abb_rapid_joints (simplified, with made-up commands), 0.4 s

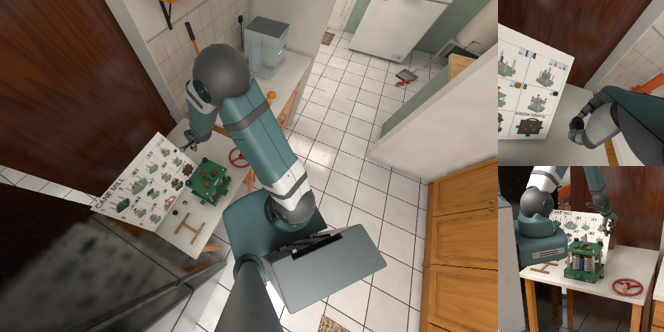R joints -27 35 121 -13 16, 518 256 224, -5 16 -99, 97 24 -1, 11, tips 14 29 124, 15 65 125, 6 45 63. Torso joints 858. Base. Camera -2 151 929, 41 -15 -90, -35 -94 0
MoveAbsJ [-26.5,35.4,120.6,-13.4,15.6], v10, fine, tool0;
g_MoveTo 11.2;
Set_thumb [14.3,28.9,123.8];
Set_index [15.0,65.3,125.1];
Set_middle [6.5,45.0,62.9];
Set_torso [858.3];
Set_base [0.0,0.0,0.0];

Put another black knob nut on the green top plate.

MoveAbsJ [-26.4,35.9,120.0,-13.2,15.5], v150, fine, tool0;
g_MoveTo 0.0;
Set_thumb [14.5,39.8,120.9];
Set_index [16.6,54.3,122.2];
Set_base [-57.0,0.0,0.0];
